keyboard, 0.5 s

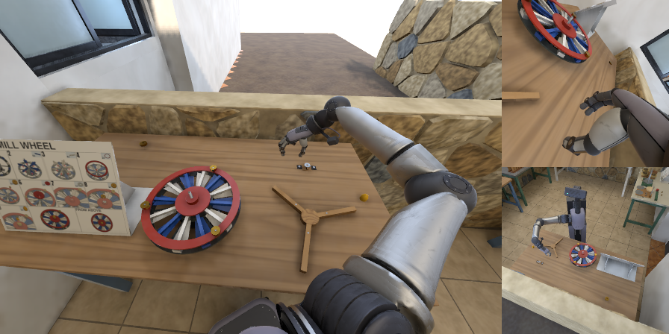R 149 405 464, 0 100 1, -98 0 21, 48, tips 13 9 104, 20 70 105, 5 69 105, -8 34 55. Base. Head -26 46. Camera 541, 0 72 70, 100 0 0

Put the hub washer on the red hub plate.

B -4 -59 0.0
